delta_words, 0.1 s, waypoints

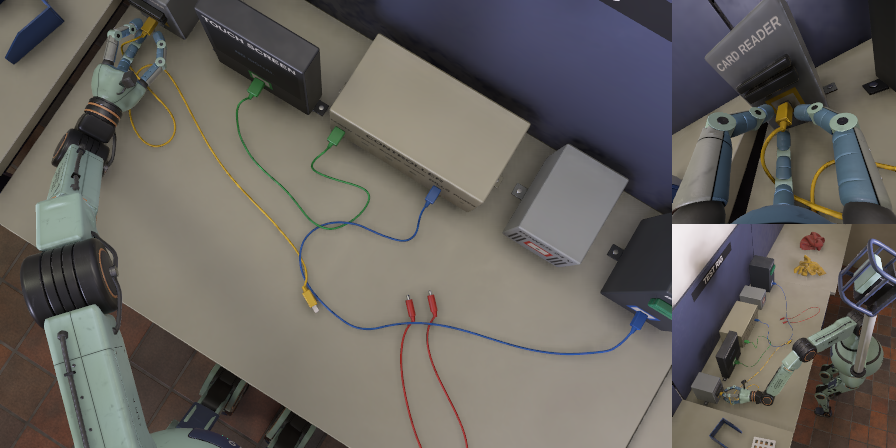R -341 1133 472, 37 12 92, 40 88 -27, 30, tips 0 -22 147, 19 11 147, -22 12 147. Base. Camera 1184, 0 99 11, 100 0 0

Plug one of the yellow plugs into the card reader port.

R left 6 near 3 tipnear 2 cw 5 close 1t500500500i500500500m501500500 B500500500
